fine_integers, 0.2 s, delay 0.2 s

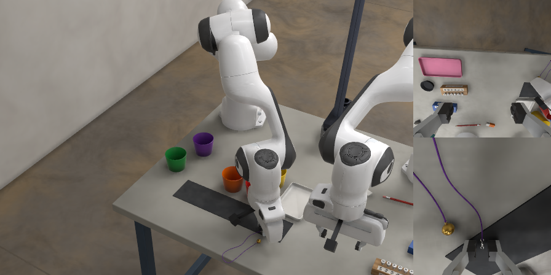R 554 -29 865, 0 0 -100, -70 -72 0, 16. L 680 240 1076, 0 0 -100, 0 -100 0, 80. Camera 1726 478 2197, -68 -41 -61, -49 87 -3
55355,-2860,86505,29120,-11787,8,1568,68033,24036,107611,-31413,-5,-1,8000

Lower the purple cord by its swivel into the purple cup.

55356,-2865,86465,29122,-11788,18,0,68044,24043,107611,-31415,-7,1,8000
